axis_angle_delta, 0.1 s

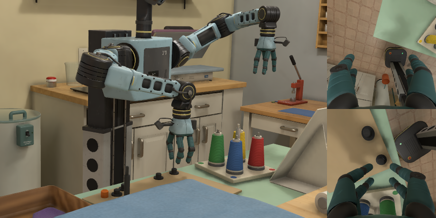R 356 -245 62, 0 0 -100, -79 62 0, 35, tips 18 -26 131, 19 25 131, -19 26 131, -19 -26 131. L 449 299 316, 0 0 -100, 0 -100 0, 112, tips 19 66 131, 19 -66 131, -19 -66 131, -19 66 131. Base. Camera 1076 -1655 524, -48 86 -19, 87 49 3

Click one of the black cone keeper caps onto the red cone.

right position: 0.0 0.0 -1.7; gripper: 1.9; thumb: 0.0 0.8 -0.2; index: 0.0 -1.3 -0.4; middle: 0.0 -1.4 -0.4; ring: 0.0 1.4 -0.4
left position: 0.0 0.0 0.0; rotation: 0.26 -0.86 -0.44 0.1
base: 0.0 0.0 0.0
